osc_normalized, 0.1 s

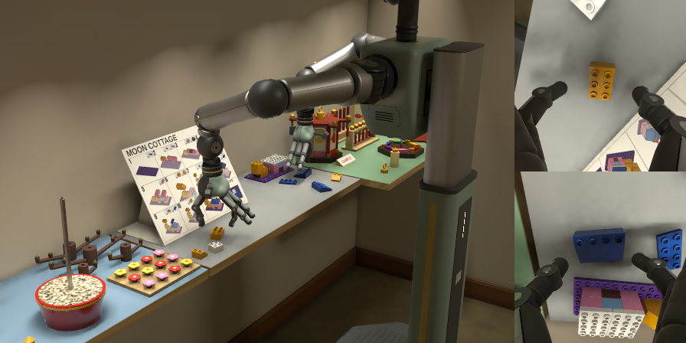R 484 -141 834, 1 1 -100, -17 98 1, 70, tips 0 -45 145, 23 97 134, 0 43 147, -23 98 133. L 401 490 831, -6 -2 -100, 91 41 -6, 72, tips 0 45 145, 23 -102 129, 0 -44 147, -23 -103 129. Base. Camera -742 1928 1603, 54 -78 -32, -82 -57 0

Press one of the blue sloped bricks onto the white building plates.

[-0.001, 0.000, -0.037, -0.010, 0.013, -0.014, -0.11, 0.000, 0.000, 0.000, 0.000, 0.000, 0.000, 0.000, 0.000, 0.000, 0.000, 0.000, 0.000, 0.000, 0.000, 0.000, 0.000, 0.000, 0.000, -0.14, 0.000, 0.000, 0.000, 0.000, 0.000, 0.000, 0.000, 0.000, 0.000, 0.000, 0.000, 0.000, 0.000, 0.000, 0.000]
